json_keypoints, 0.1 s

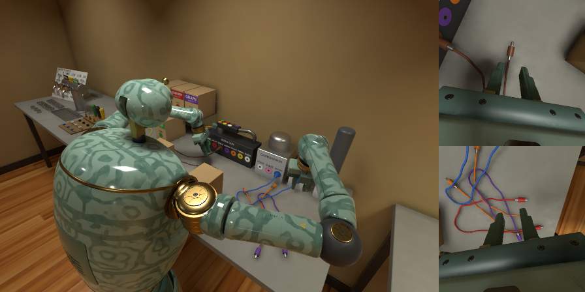R 496 -390 203, 24 8 -97, 35 -94 1, 29. L 570 116 109, 10 -34 -94, -95 -31 1, 29. Base. Camera -185 -503 732, 70 50 -51, 60 -80 4
{"right": {"points": [467.3, -398.9, 319.2, 487.2, -366.8, 202.8, 504.0, -412.3, 203.2]}, "left": {"points": [558.2, 156.6, 220.8, 547.3, 108.4, 108.7, 593.4, 123.5, 108.3]}, "base": [0.0, 0.0, 0.000]}

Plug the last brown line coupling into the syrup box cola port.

{"right": {"points": [467.4, -398.5, 319.2, 487.3, -366.5, 202.7, 504.2, -412.0, 203.2]}, "left": {"points": [555.1, 164.6, 196.5, 548.7, 107.1, 88.5, 594.7, 122.6, 88.5]}, "base": [0.0, -0.1, 0.000]}
